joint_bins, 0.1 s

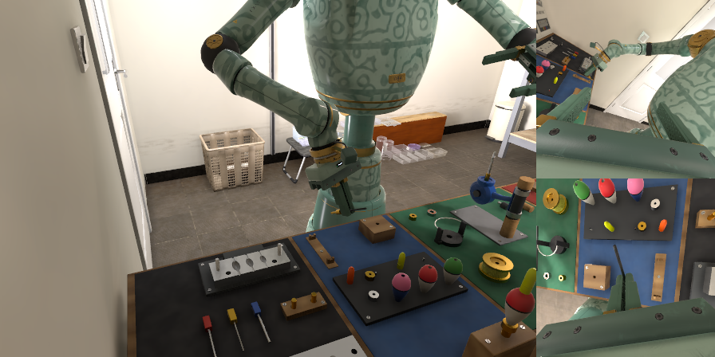R joints 12 57 -41 100 -143 57 4, 397 -321 923, 34 23 -91, 23 -96 -16, 3. L joints 39 34 -43 88 -84 96 -84, 391 72 1172, -36 -91 -20, -87 25 42, 110. Torso joints 516. Base. Camera 918 -727 1337, -82 34 -47, 40 92 -1

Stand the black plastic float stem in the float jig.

119 128 134 132 129 112 128 0 128 128 128 128 128 128 128 255 128 128 128 128
